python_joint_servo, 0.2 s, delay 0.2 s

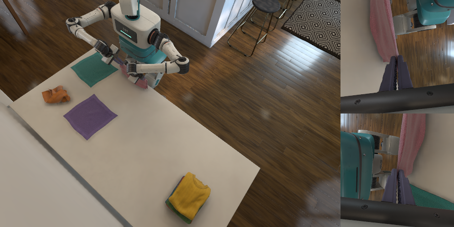R joints 93 9 -84 96 -58 91 1, 272 50 930, -46 10 -88, 88 -1 -47, 4. L joints 123 62 -119 118 -51 97 -38, 271 260 931, -47 -11 -88, -88 1 47, 5. Torso joints 281. Base. Camera 944 901 2128, -42 -23 -88, -61 79 9
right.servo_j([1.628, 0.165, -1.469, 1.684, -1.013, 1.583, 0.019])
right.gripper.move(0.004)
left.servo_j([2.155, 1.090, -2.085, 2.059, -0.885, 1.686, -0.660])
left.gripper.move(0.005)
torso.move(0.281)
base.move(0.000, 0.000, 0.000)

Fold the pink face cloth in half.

right.servo_j([1.627, 0.165, -1.469, 1.682, -1.012, 1.585, 0.018])
right.gripper.move(0.002)
left.servo_j([2.154, 1.089, -2.085, 2.057, -0.884, 1.687, -0.661])
left.gripper.move(0.003)
